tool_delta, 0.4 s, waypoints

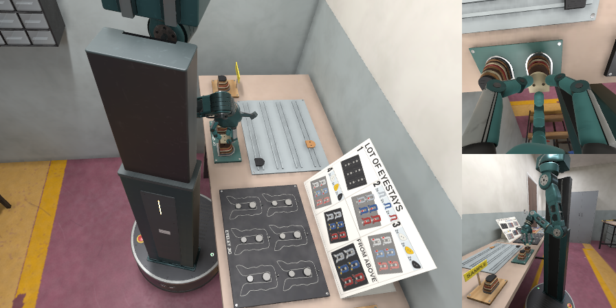R 65 891 756, 0 100 0, -46 0 -89, 27, tips 0 -20 152, 19 11 152, -20 12 153. Base. Camera 979, 8 80 60, 100 -10 0

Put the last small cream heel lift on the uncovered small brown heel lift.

R501501506499501501485t500507497i489494495m512493494 B500500500
